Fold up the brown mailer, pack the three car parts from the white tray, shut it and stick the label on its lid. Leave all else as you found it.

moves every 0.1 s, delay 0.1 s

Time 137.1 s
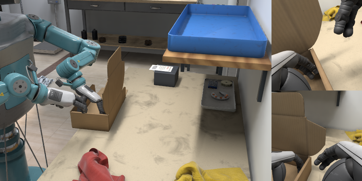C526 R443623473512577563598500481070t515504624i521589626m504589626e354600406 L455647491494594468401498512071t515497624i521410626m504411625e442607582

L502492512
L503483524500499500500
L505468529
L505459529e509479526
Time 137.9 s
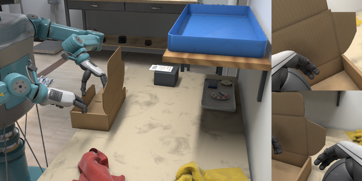C526 R443623474512576563598500481070t515504624i521589626m504589626e354600406 L457628514494593463401499513071t515497624i521410626m504411625e445599603

R500500506499500500500 L502495557489504501500e471498580
R501501513497500501500 L505500558486503502500e458495583
R502501523495500501500 L510506558483501504500e446492580
R502502532494500501500 L514512558480500504500e439485571
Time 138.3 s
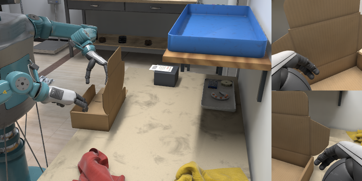C526 R443623477512578561598500481070t515504624i521589626m504589626e356601407 L458626538490584447402500518071t515497624i521410626m504411625e433598636

R502502536493499501500 L516514557478500504500
R502502535493499502500 L515514554478501505500
R502502527491500503500 L513510539483500503500
R502503520490500504500 L511507522489499501500
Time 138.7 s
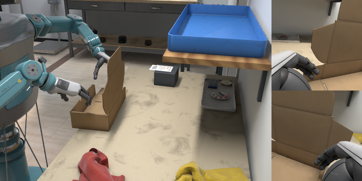C526 R444624491509584553598500482070t515504624i521589626m504589626e371607413 L463631560485564424402499519071t515497624i521410626m504411625e409590660

R502503517489499505500 L509507512492500501500
R502502516489499506500 L509508511493500502500
R502502519486500508500 L511509510493500502500
R502504523481500510500 L512510507493500501500
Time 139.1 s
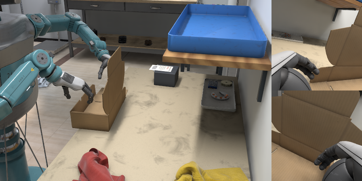C526 R444626498502592539598505482070t515504624i521589626m504589626e385607421 L467634565484554417402499518071t515497624i521410626m504411625e405588662

R502505525478499511500 L514512505493500501500
R502507529474499514500e551468551 L516514505492500501500
R502509533470499516500e550453561 L518515504490500501500
R502519527474499513500e535457553 L518516501491499501500
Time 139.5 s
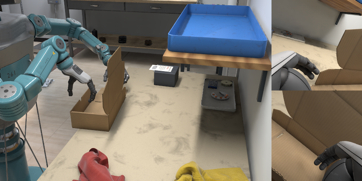C526 R444629508484599505596516479070t515504624i521589626m504589626e405599440 L473638567483544412402500518071t515497624i521410626m504411625e405597660

R501534517484499507500e518473534 L518515494493499501500e503535483
R500542506494500503500e506494515 L514512485496500501500e506531482
R499541502499500501500e501510505 L509510479498500501500
R497533502 L503505475
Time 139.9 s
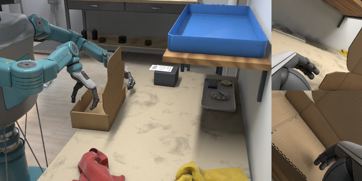C526 R444643514474595484595521476070t515504624i521589626m504589626e415587456 L480644564483535408402500518071t515497624i521410626m504411625e407611654

R495525502 L497502472499500500500
R496515501 L496500479
R495513500
Ri502502500 L501502498
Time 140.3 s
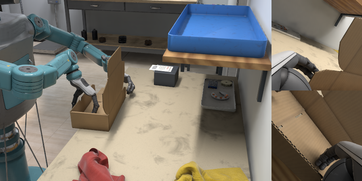C526 R444649515478596484595518476070t515504624i519588625m504589626e415591457 L479645555483534408402500518071t515497624i521410626m504411625e411614649

hold
Ri503502500
hold
Ri504502501
L502500500
hold
Ri505503501
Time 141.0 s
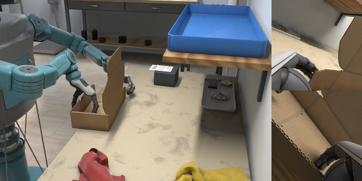C526 R443649515479597484596517476070t515504624i519589625m504589626e415592457 L480645554483534408402500518071t515497624i521410626m504411625e411615649

hold
Ri506503501
L499501500
L492501501
Ri506504501 L483501501
Ri506504500 L474500498500499500500
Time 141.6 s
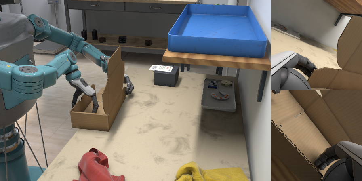C526 R444649514479597484596516475070t515504624i520588626m504589626e415592456 L477645555483534408402500518071t515497624i521410626m504411625e410614650

L471500492
L473501482500498500500
R497512500i506504500 L479500473500496500500
Ri506504500 L487500468500495500500
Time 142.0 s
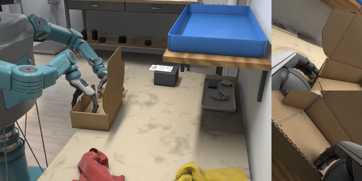C526 R443649514479596484595516475070t515504624i521589625m504589626e415592456 L465645549486534407401500515072t515497624i521410626m504411625e407611654

L495501468500495501500i500501499e526494483
Ri506505500 L501503471500496501500e521503481
L504502476501497500500e518504482
L508501479501497500500
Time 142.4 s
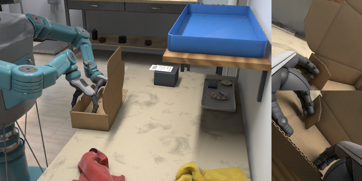C526 R443649514479596484595516475070t515504624i521589625m504589626e415591456 L464645537493534406400500508071t515497624i521411625m504411625e418607648

L509501489
Ri505505501 L508501519500502500500i500499501
L506502543499504500500
L504502545499505500500m500498500
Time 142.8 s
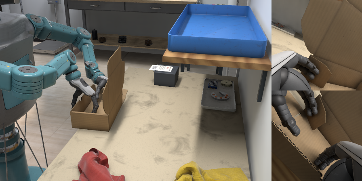C526 R443649514479597484595516475070t515504624i522589626m504589626e415591456 L467645539493534406400500508071t515497624i521411625m504411625e420607646

Ri505506500 L503502535500505501500
L504503530501504501500
L502503530501503500500
Ri505506499 L496502535500503500500
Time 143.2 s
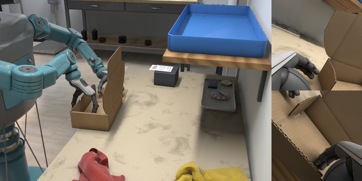C526 R443649514479597484595516475070t515504624i521589626m504589626e415591456 L467646554487535407401499514072t515497624i521410626m504410625e407610654

Ri505507499 L488501537499504500500
L480500522
L476500501
L487500483500500500500
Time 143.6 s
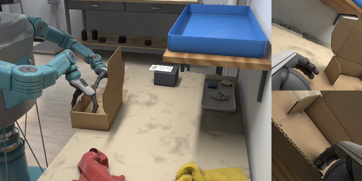C526 R443649514479596484595516475071t515504624i521589625m504589626e415592456 L460646565483534408402500518072t515497624i521410626m504410625e393613659

L503501475
L520500476e532498489
L528501479e533499486
L522501474t500499500
